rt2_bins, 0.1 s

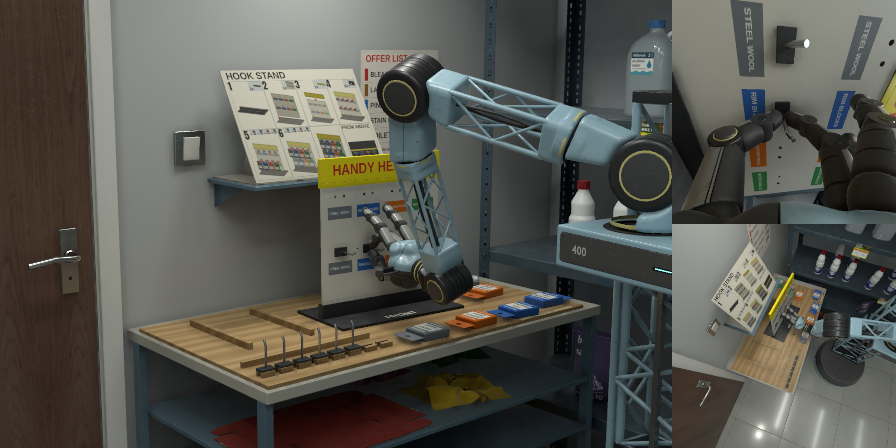R 171 -743 177, 6 -99 11, 0 11 99, 0, tips 0 -13 174, 30 95 176, 0 10 177, -30 100 175. Base. Camera 1482 1242 658, -51 -84 -17, -86 52 0

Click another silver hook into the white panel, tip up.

0 128 128 128 128 128 128 254 128 128 128 128 128 128 128 128 128 128 128 128 128 128 128
